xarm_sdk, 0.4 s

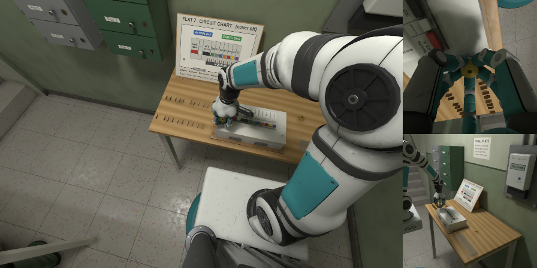R 404 198 114, 0 0 -100, -30 95 0, 19, tips 0 -17 146, 17 -6 146, 10 14 146, -11 14 146, -17 -6 146. Base. Camera 2 202 760, 43 10 -90, 23 -97 0
arm.set_servo_cartesian([404.2, 197.5, 113.7, 179.8, 0.1, -162.4])
arm.set_gripper_position(100)
arm.move_thumb(0.0, -17.2, 145.7)
arm.move_index(17.2, -5.7, 145.6)
arm.move_middle(10.3, 13.7, 145.8)
arm.move_ring(-10.7, 13.8, 145.8)
arm.move_little(-16.9, -5.6, 146.0)
base.move(0.0, 0.0, 0.0)

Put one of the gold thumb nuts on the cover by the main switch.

arm.set_servo_cartesian([404.1, 197.1, 104.5, 179.8, 0.1, -162.5])
arm.set_gripper_position(22)
arm.move_thumb(0.0, -3.6, 138.0)
arm.move_index(-1.8, -0.3, 134.6)
arm.move_middle(-2.4, -1.4, 134.7)
arm.move_ring(1.7, -0.7, 134.9)
arm.move_little(3.0, -2.4, 134.0)
base.move(0.0, 0.1, 0.0)
